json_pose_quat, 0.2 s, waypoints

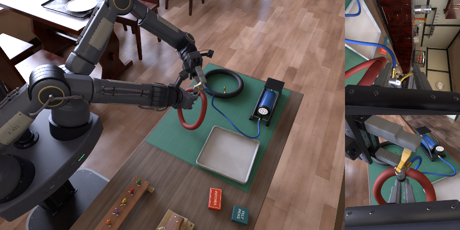R 439 451 174, 21 79 -57, 97 -26 0, 5. L 460 476 226, 72 -66 -21, 11 -19 97, 45. Camera 746 -215 875, -35 57 -74, 86 51 -1
{"right": {"position": [0.439, 0.451, 0.174], "rotation": [0.281, -0.702, -0.541, -0.368], "gripper": 0.005}, "left": {"position": [0.460, 0.476, 0.226], "rotation": [0.566, 0.723, 0.288, 0.272], "gripper": 0.045}}

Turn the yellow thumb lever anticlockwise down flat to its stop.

{"right": {"position": [0.439, 0.451, 0.173], "rotation": [0.282, -0.704, -0.540, -0.366], "gripper": 0.000}, "left": {"position": [0.460, 0.476, 0.225], "rotation": [0.564, 0.725, 0.297, 0.261], "gripper": 0.038}}
